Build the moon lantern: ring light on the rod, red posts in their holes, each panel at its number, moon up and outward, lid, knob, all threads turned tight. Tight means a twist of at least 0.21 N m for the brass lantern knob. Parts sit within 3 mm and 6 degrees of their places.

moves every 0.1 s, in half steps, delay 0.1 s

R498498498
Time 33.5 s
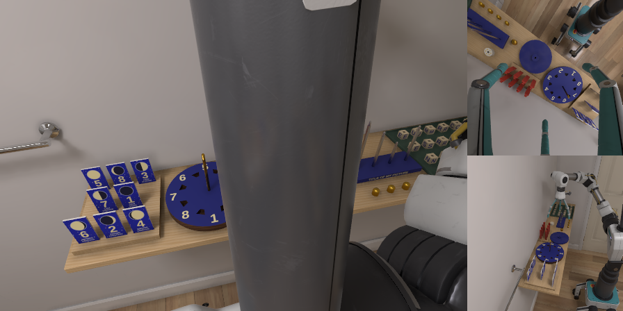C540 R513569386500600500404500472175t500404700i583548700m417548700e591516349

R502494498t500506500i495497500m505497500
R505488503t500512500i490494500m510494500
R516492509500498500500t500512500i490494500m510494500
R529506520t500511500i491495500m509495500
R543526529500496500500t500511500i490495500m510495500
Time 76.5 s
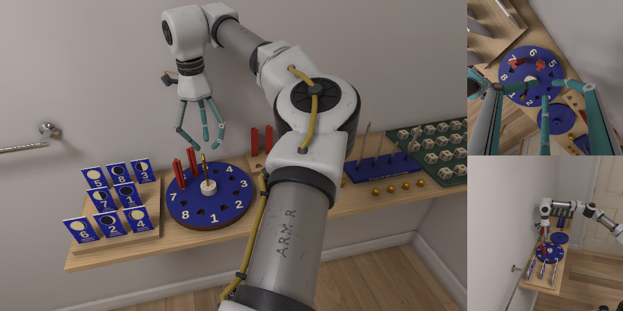C540 R475610400503600501588497547034t500476699i520512700m480512699e523548325

R577496485507612495500e546498477
R575496491509612496500
R574494497509612494500
R573496503509612494500
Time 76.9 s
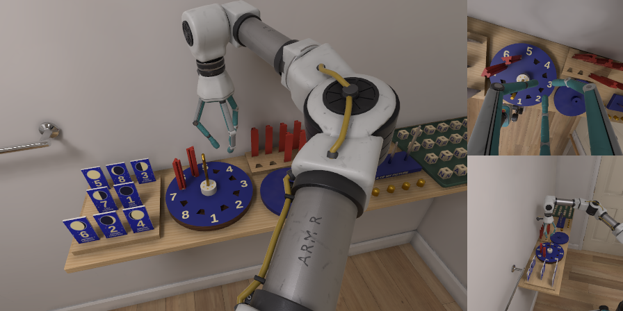C540 R489609398507600501599494485034t500476699i520512700m480512699e531547321

R572496509511612494500
R571496514513612495500
R570496518515610495500
R569496524515610495500
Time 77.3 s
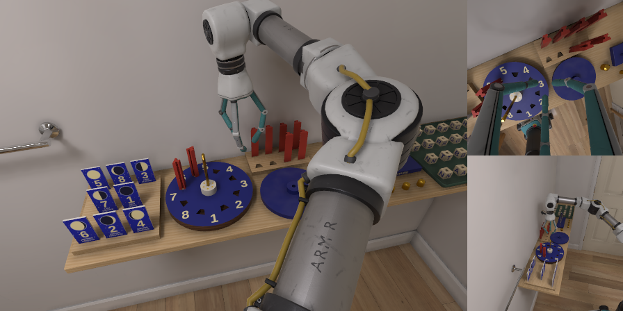C540 R501609399511599502569494428034t500476699i520512700m480512699e535547318

R567496530517610495500e491500506
R568496536517612495500e479500512
R565494540519612496500
R565496542521610496500
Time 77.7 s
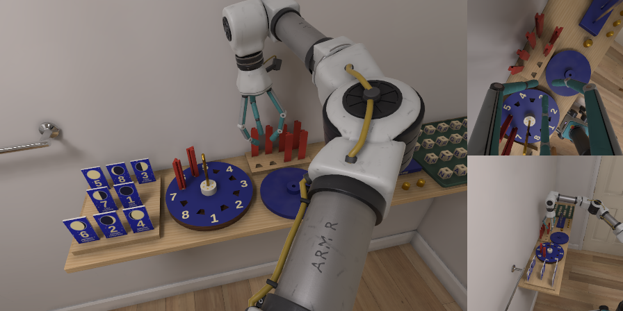C540 R514609404514599502511501401034t500476699i520512700m480512699e535547318

R565498542521608496500
R563502539521604496500
R556508536519594496500
R540520524515568497500
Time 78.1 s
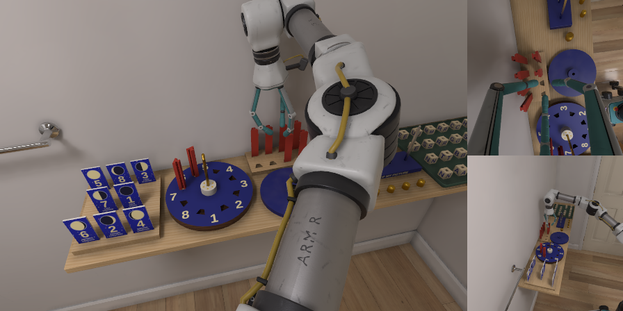C540 R525609412518598503451512414034t500476699i520512700m480512699e530548321

R522528513511540498500
R510524502506518499500
hold
hold
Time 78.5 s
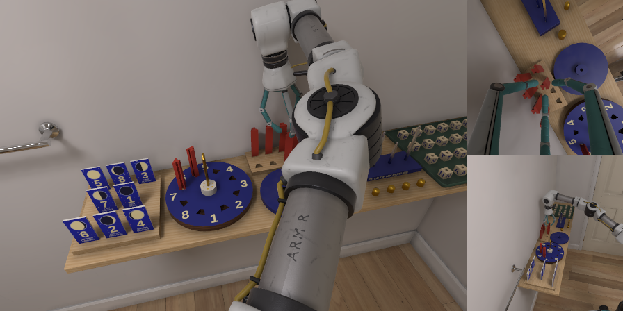C540 R531613415520598504427518434034t500476699i520512700m480512699e528550323

hold
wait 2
R500508498t500505500i496497500m504498500
R500518498
R502526498t500505500i496498500m504498500
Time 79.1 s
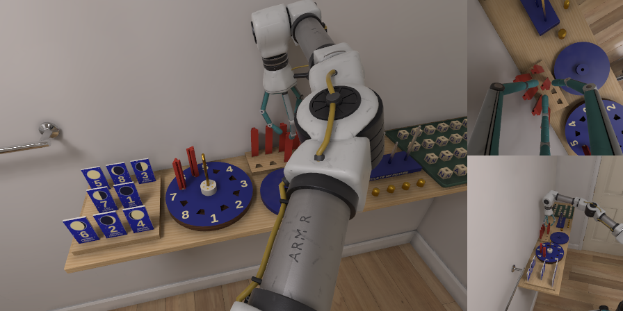C540 R531614416520598504426518435032t500478699i520511700m481511699e529551323

R501524496t500504500i495498500m504498500
R499516496t500504500i495498500m504498500
Rt500504500i496497500m504498500
Rt500504500i496497500m504498500
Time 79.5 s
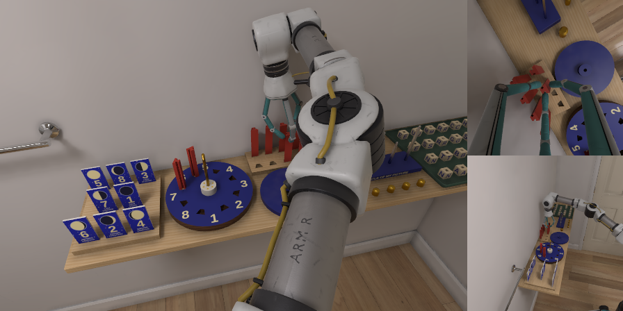C540 R531619416520598504426518435019t500484699i513508700m486508699e530553323

Rt500504500i496497500m504498500
Rt500499500i495498500m499500500
R499494496t500504499i494497498m505496498
R499486496t500513495i486492493m515490493
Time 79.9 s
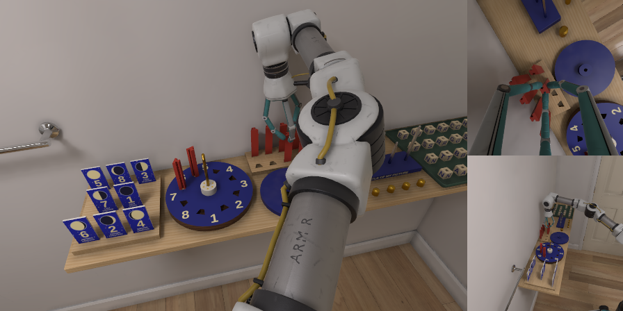C540 R531619416520598504426518435013t500487700i510505700m488508700e530553323

R499476496t500521492i479488489m525486488
R497466495t500521491i477487488m526485487
R497460495t500519492m525485488
R497458495
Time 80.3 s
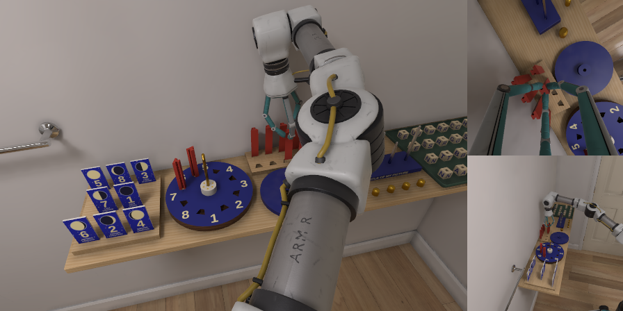C540 R531616416520598504426518435009t500489698i508505699m490507699e529552323

R499462496i478486489m524484489
R499474496
hold
R499494496
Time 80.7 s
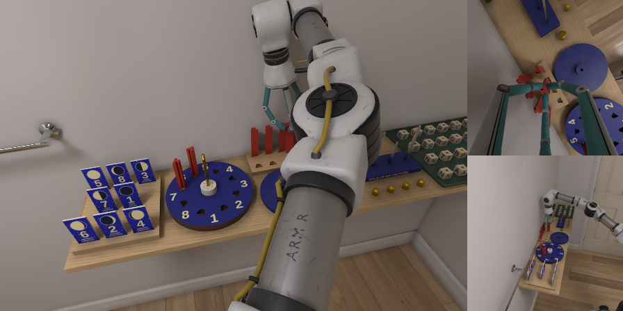C540 R531610416520598504426518435009t500489698i508505699m489507699e527550323

hold
hold
R487496491496484501500
R476498487493466503500
R457498481489438504500
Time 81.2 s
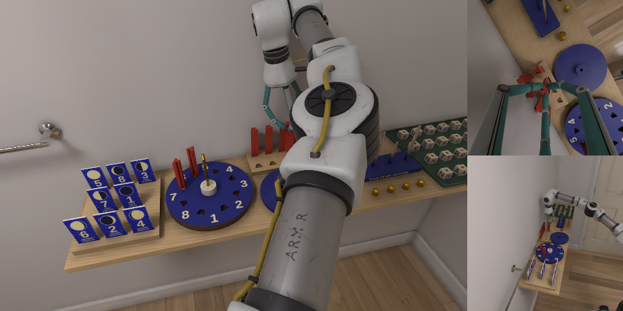C540 R531610416520598504427518434009t500489698i508505699m489507699e527549323

R444498476487416505500
R434498474484400507500
R428498473484394509500e507500497
R428498473484390509500
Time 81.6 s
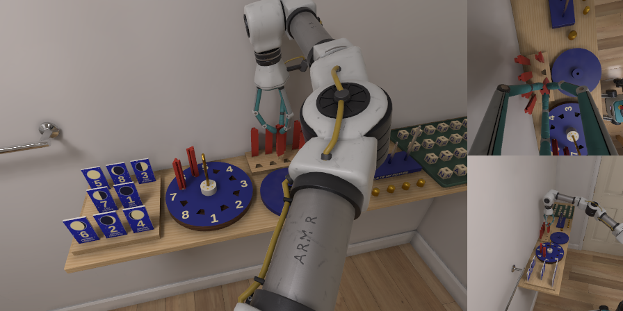C540 R523610413516599504461510408009t500489698i508505699m489507699e530549322

R428498471488390510500
R428498471490388510500
R428500471492388511500
R428500473494388509500
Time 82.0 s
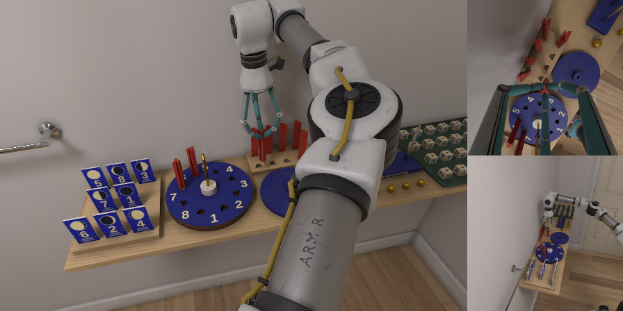C540 R510611409508600504523502403009t500489698i508505699m489507699e532549321

R426498473496388509500
R426498473498388510500
R428498473500388510500t499517493m524483488
R427500477504388511500e499510504
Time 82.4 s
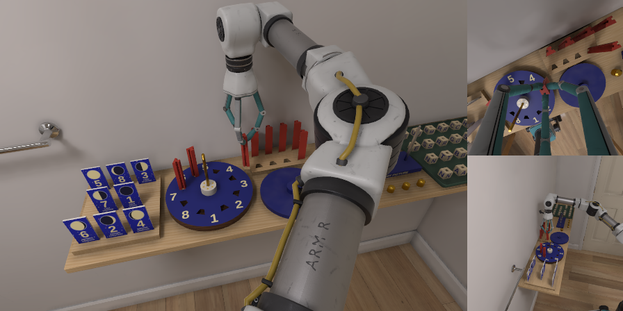C540 R498611405500600504577502437009t500489698i508505699m489507699e533550321

R426500485506388509500
R424498501508392510500
R428500514508402510500
R443508517507424507500
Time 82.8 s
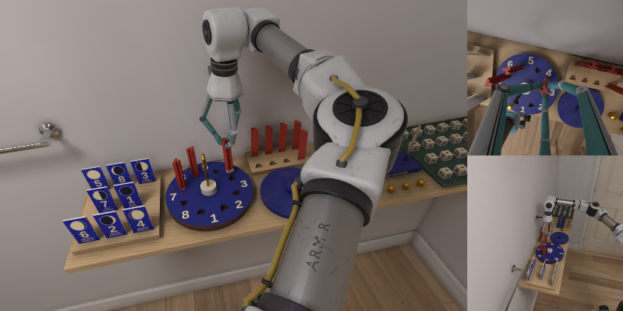C540 R485611403492600504600508496009t500489698i508504699m489506699e532551321

R463514513505448505500
R480510506
hold
hold
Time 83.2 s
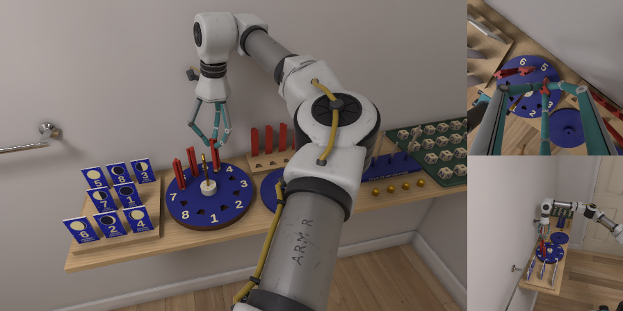C540 R477613406488599503594511532009t500489698i508504699m489506699e528554324

hold
hold
R499500496500498500500
R499502496500496500500
R499504496t499518494
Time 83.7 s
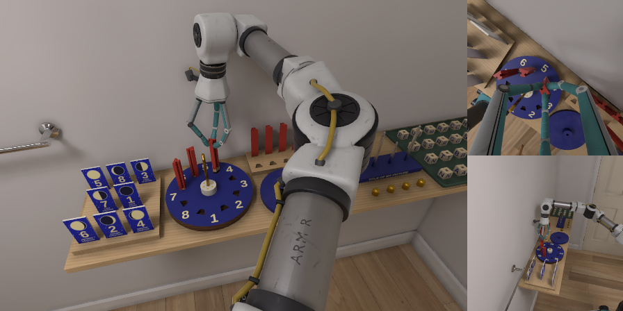C540 R477614406487599503594511533009t500489698i508504699m489506699e527554325

R499504496
R499508496
R499512496
R498514498
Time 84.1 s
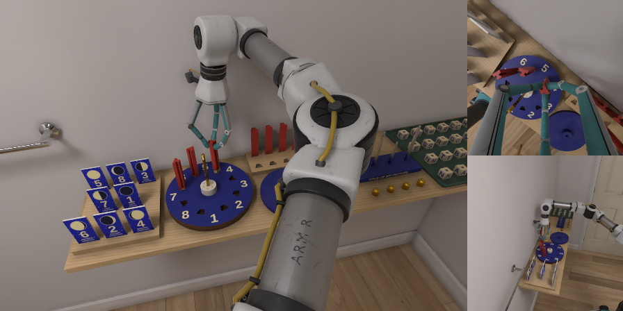C540 R477615406487599503593511534009t500489698i508504699m489506699e528555325

R498510498
R498504498
hold
hold
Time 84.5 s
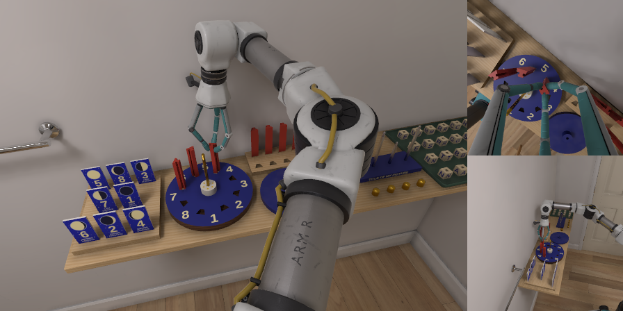C540 R477617406487599503593511534009t500489698i508504699m489506699e528556325

R498500498t499514495i483490492m519488491
Rt500505499i494497498m507496498
Rt500499500i501500500m499500500
Rt500499500i501501500m499500500
Rt500498500i501501500m499501500
Rt500498500i502501500m499501500
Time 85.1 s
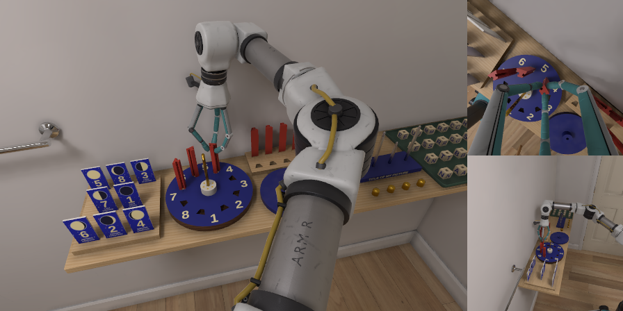C540 R477618406487599503593511534013t500486699i509505699m487507699e528556325

R499490496t500494500i506503500m495503500
R499482496t500491500i510506500m492504500
R501466496500502500500m494503500
R506456493500508498500i505503500
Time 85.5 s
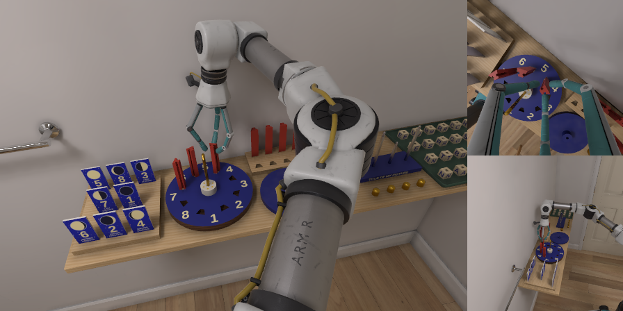C540 R477616406487599503593511534029t500478699i517510699m481511699e528555325

R523450486498528498500
R545452479496554497500
R570464478495580497500
R583480482495596497500e544488472
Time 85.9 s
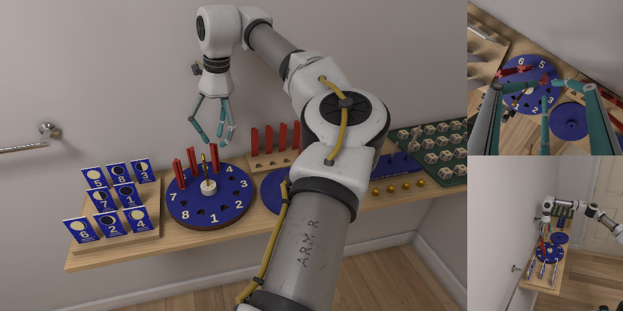C540 R482609404489599504598510516034t500476699i520512699m480512699e530552323

R587492495495606497500
R586498509495610497500
R586498518496610497500
R585498522498610498500
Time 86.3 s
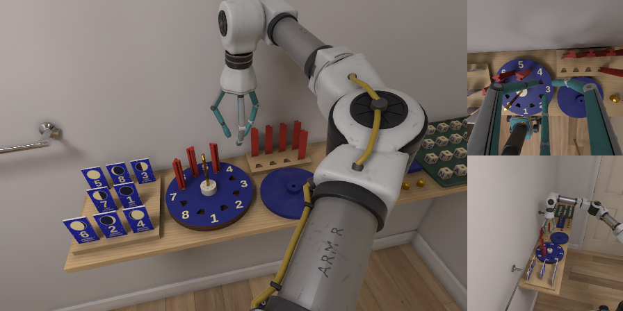C540 R497608404493600506590509457034t500476699i520512699m480512699e537550319

R585496522500610500500
R585494522502612500500
R585496522502612500500
R583496523504610501500
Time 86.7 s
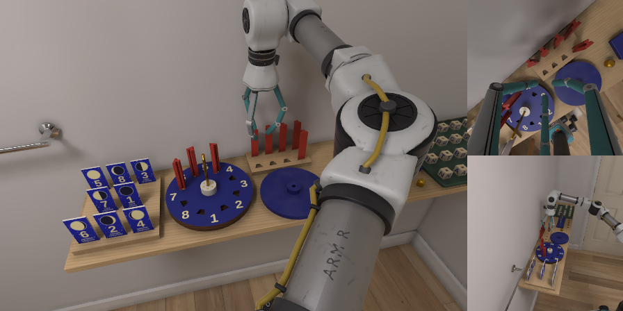C540 R512608408498600508546508412034t500476699i520512699m480512699e539550317

R583496523504610501500e493498505
R583496523506610501500
R585496522508610502500
R583498521510610502500
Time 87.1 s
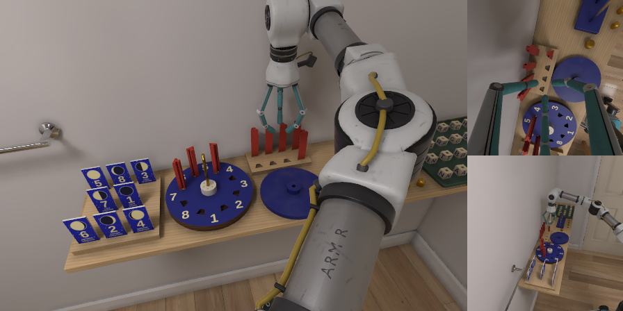C540 R526608413503599510484511402034t500476699i520512699m480512699e538550317

R580506518510602502500
R570514516510592502500
R547528512508564502500
R525532505506538501500
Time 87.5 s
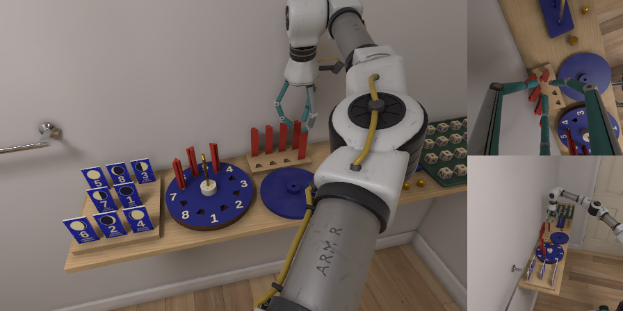C540 R540609417508599512433514427034t500476699i520512699m480512699e537551318

R509526498
hold
hold
hold
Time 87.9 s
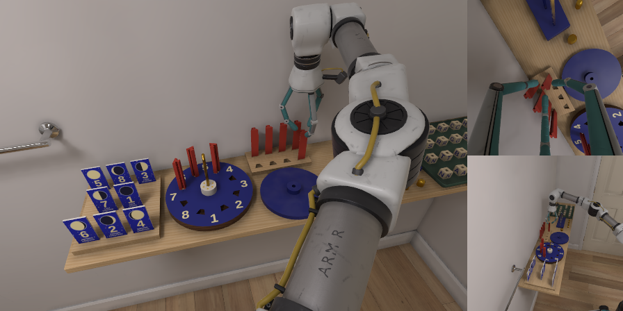C540 R542614418509599513425515436034t500476699i520512699m480512699e539553318

hold
R498508498t500503500i496498500m504498500
R500520498
R500526498t500503500
R498524498t500503500i497498500m504498500
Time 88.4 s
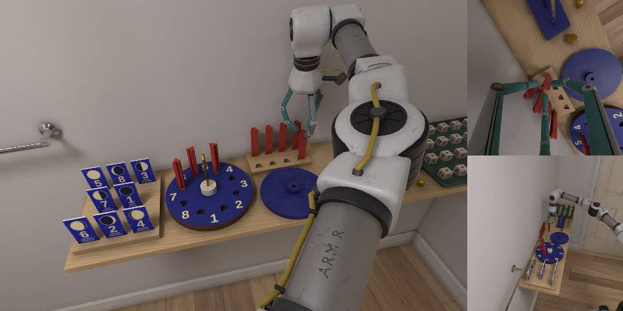C540 R542615418509599513425515435028t500479699i517510699m483510699e539554318

Rt500503500i497498500
R497506495t500503500i497498500m504498500
Rt500503500i497498500m504498500
Rt500503501i497498501
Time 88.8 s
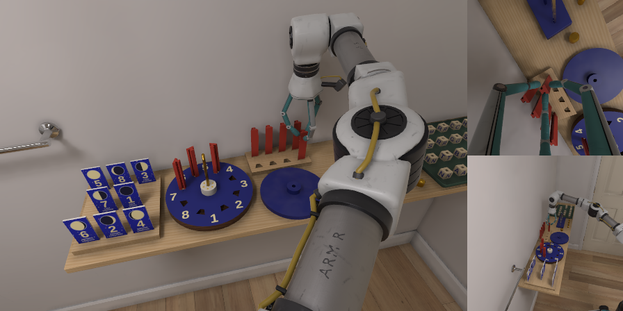C540 R542619418509599513425515435020t500483699i514508699m487508699e539555318

Rt500503500i497498500m504498500
R499494496t500504500i496498500m504497500
R499486496t500501500i495497500m499500500
R499476496t500503499i495497498m504497498
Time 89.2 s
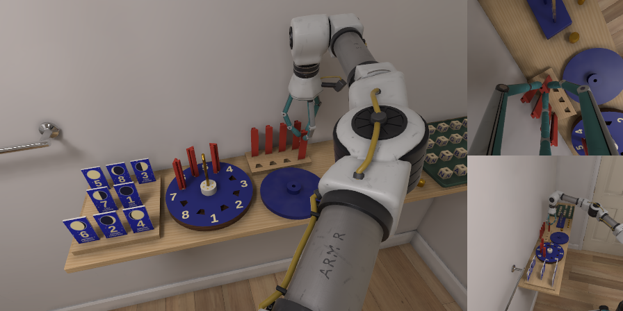C540 R543619418509599513425515435013t500485699i511506700m490507700e540555318

R497464495t500511496i487492494m515491494
R497458495t500515494i484491492m521488491
R497458495m519489492
R497464495i484492493
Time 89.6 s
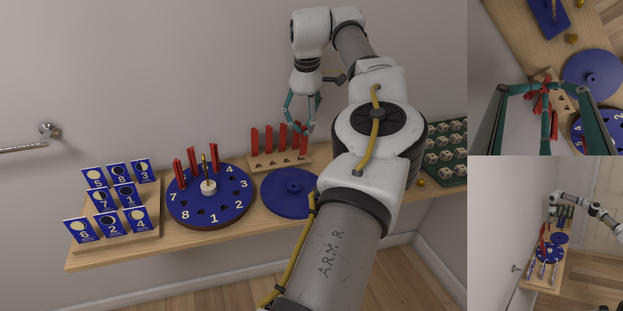C540 R543614418509599513425515435010t500487699i509504699m491506699e539554318

R497474495i483491493m518488492
Ri483491492m519487491
hold
Rt500514495i482490491m520487490
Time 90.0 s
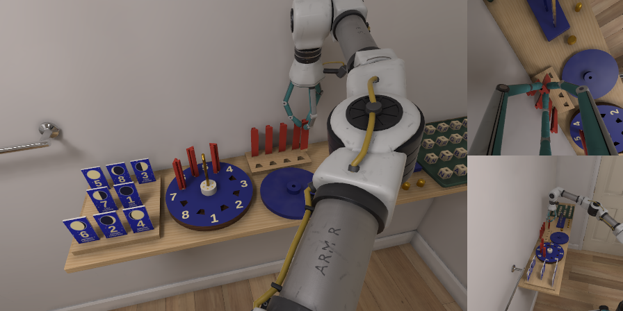C540 R542610418509599513425515435009t500488698i508505699m491506699e537552319

Ri481490491m521486490
hold
R493496493498494500500t500515495i480490491
R482498488496482499500m522485489
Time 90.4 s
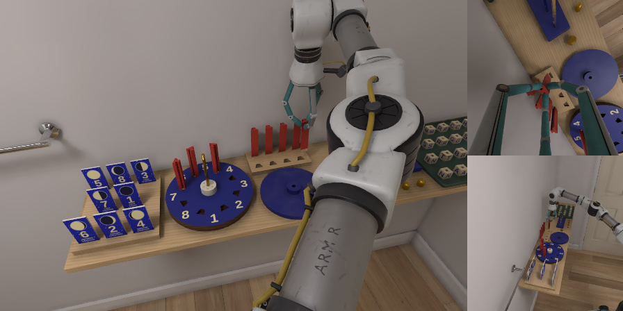C540 R542610418509599513425515435009t500488698i508504699m491506699e537552319

R463498480494462499500t500516494i479489490
R440498473492440498500m523485488
R423498466490420498500
R410498461490406500500t500517494i478489490m524484488
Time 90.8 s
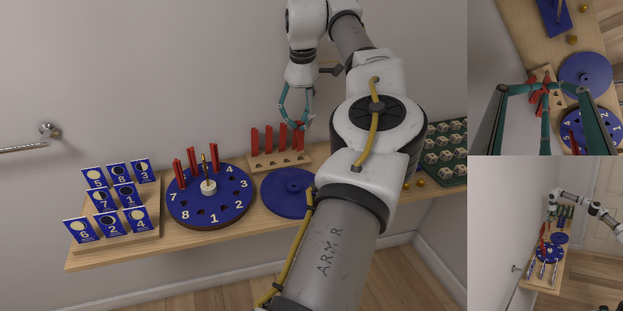C540 R538610416507599512438513423009t500488698i508505699m491506699e538552318

R402498460489398502500i477489489e504498499
R401498457489396502500i477488489
R401498457491394502500i476488489m525484488
R399500457493394503500
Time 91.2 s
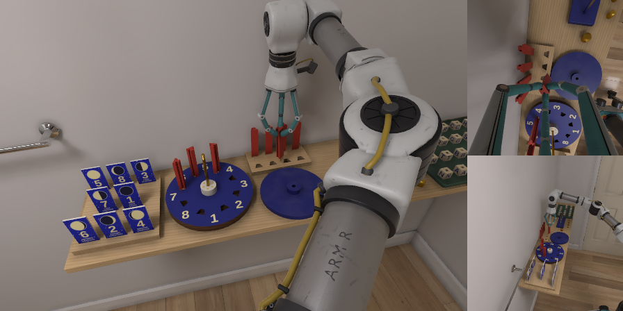C540 R522611410502600508489508401009t500488698i508505699m491506699e540551317

R399500457495394505500
R401500457496394507500
R404500460496398507500
R412500462498406508500
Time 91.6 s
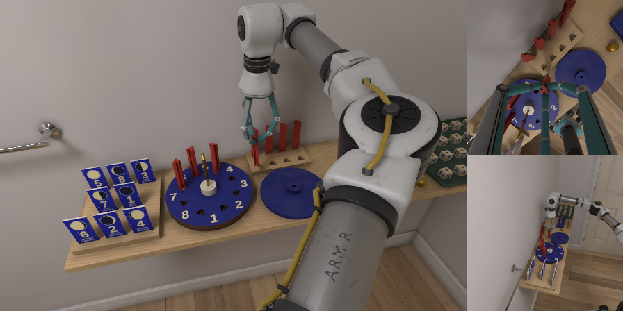C540 R505611403496600504548505413009t500488698i508505699m491506699e540551317

R427504469500422508500
R448510477501446506500e492508509
R470512486499468504500
R486508491500486502500
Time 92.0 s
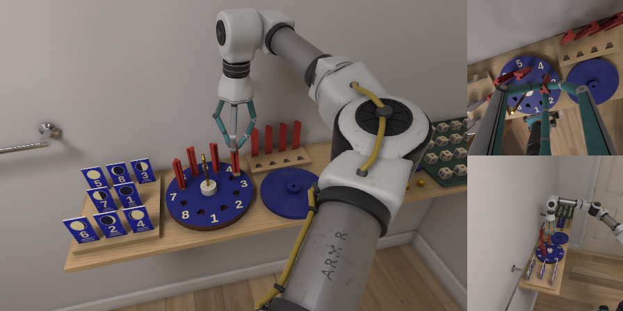C540 R491612398491600500583508445009t500488698i508505699m491506699e538553318

hold
hold
hold
hold
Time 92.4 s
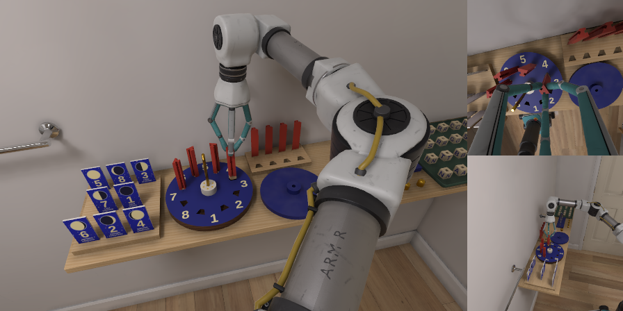C540 R490614397490600500586508450009t500488698i508505699m491506699e538553318

R498498498500498500500
R498500500
R498502500
R496504497
R498508498
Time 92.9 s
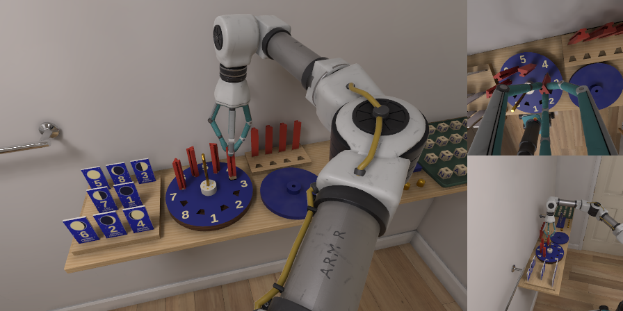C540 R490614397490600499587508451009t500488698i508505699m491506699e538553318

R499512496t499517494i476489489m525483487
R498514498
R498510498
R498504498
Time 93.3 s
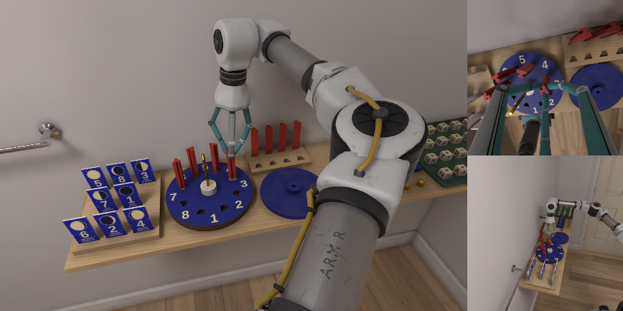C540 R490616397490600499587508451009t500488698i508505699m491506699e538554319

R499500496
hold
hold
hold
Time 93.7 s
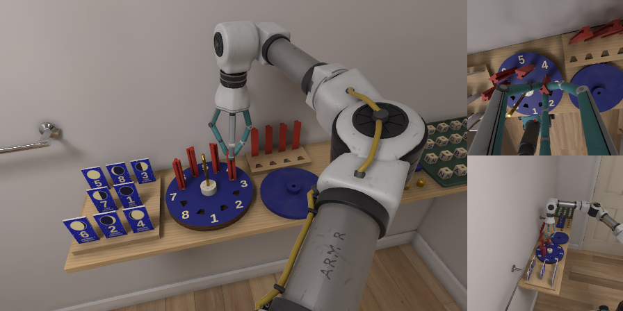C540 R490617397490600499587508451009t500488698i508505699m491506699e539554318

R498498498t499513496i482492492m519487491
R498500498t500504499i494497498m507496498
Rt500499500i501500500m499500500
Rt500499500i501501500m499500500
Rt500499500i501501500m499501500
R498498498t500498500i502501500m499501500
R498490498t500494500i506504500m494503500
R498482498t500490500i510506500m491505499
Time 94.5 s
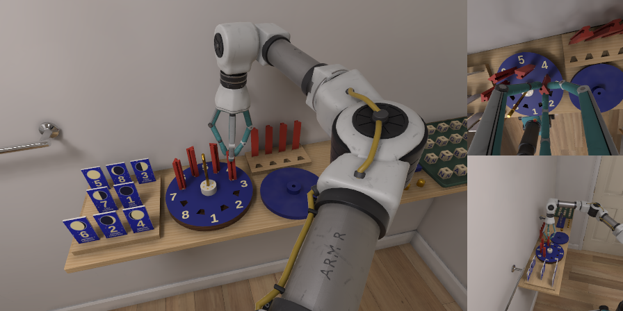C540 R490618397490600499587508451014t500485699i510506699m488508700e539555319

R498466498t500493501m492504500
R500454498500506498500m496502500
R511442506501528496500
R523442515501554494500
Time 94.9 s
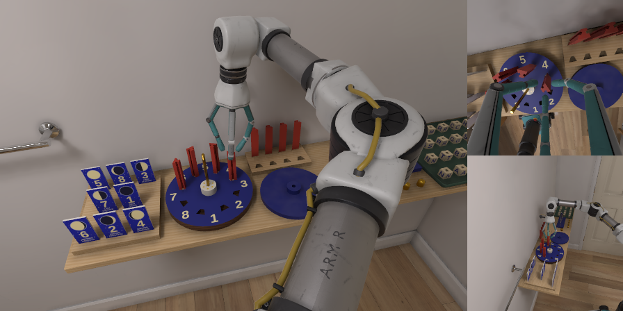C540 R490614397490600499587508451034t500476700i520512699m480512699e538553319

R536460524502580492500
R543484529504596493500
R544504534506606493500
R543510539507610493500e489496504
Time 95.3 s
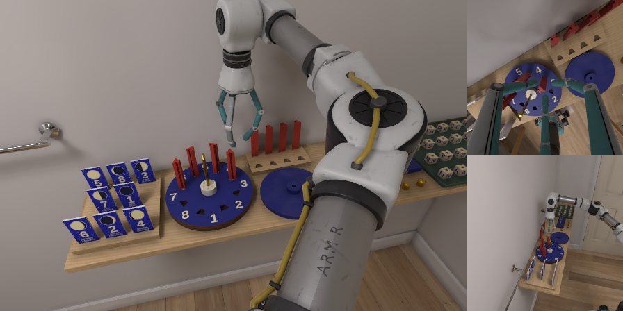C540 R495607401494600503562506422035t500476700i520512699m480512699e536550319

R536510542509610494500e480494510
R529510547511610496500e472494515
R522510551513610497500
R515512554516610499500
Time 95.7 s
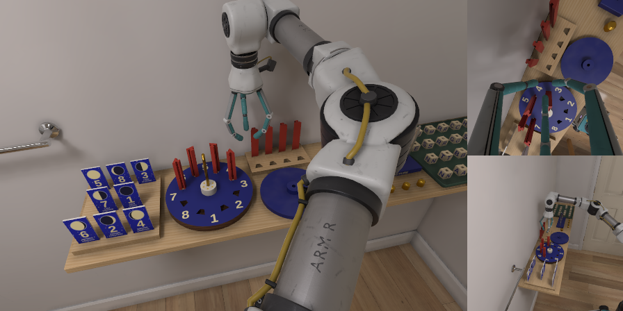C540 R502609409501600509503509400035t500476700i520512699m480512699e534548319

R511512555518608502500
R508512553518600502500
R508514542516580503500
R502516529512556502500
